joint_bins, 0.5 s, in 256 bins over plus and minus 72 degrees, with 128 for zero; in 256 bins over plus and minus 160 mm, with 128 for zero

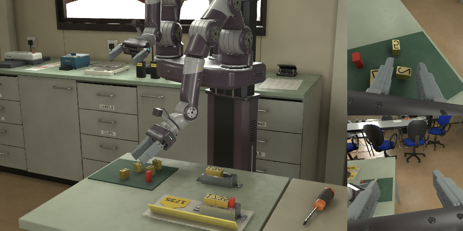R joints -19 -15 47 142 1 -67 172, 390 -78 325, 91 30 -29, 35 -93 12, 94. L joints 9 30 85 51 -24 -42 -173, 552 205 50, 82 -15 -56, -18 -98 -1, 41. Torso joints 747. Base. Camera 1439 1326 578, -66 -71 -26, -73 68 -1

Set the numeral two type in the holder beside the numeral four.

128 128 128 128 128 128 128 255 128 136 126 123 128 127 128 111 128 128 128 128
